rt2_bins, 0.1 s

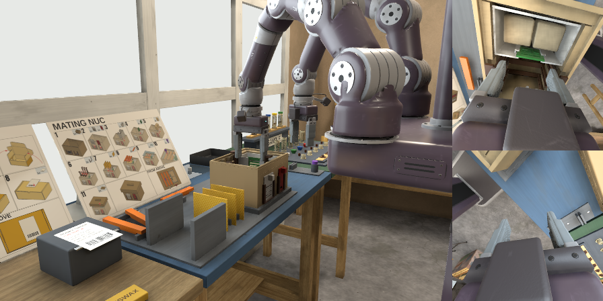R 370 -235 156, 0 0 -100, 90 -43 0, 70. L 445 -30 135, 0 0 -100, -100 -8 0, 78. Base. Camera -121 855 379, 58 -78 -21, -80 -60 -1

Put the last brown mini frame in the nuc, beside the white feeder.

0 128 128 128 128 128 128 64 128 128 125 129 127 128 22 128 128 128
